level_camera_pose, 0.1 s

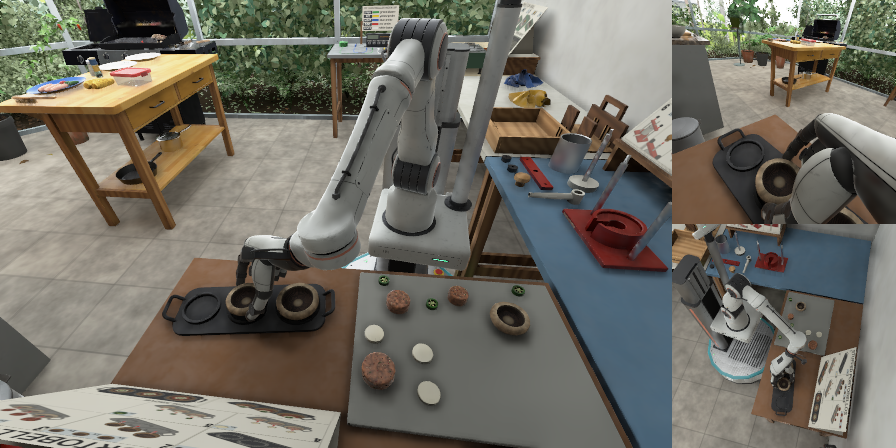R -207 534 425, -43 88 -20, -44 -1 90, 48, tips 21 20 177, 22 114 178, 9 64 89, -14 61 79, -31 59 72. Camera 580, -2 63 78, 100 3 0
R448633356457588480456499590048t500500500i500500500m500500500r500500500l500500500

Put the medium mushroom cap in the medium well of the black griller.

R448635356457588480456499590047t500499500i500501500l501499500
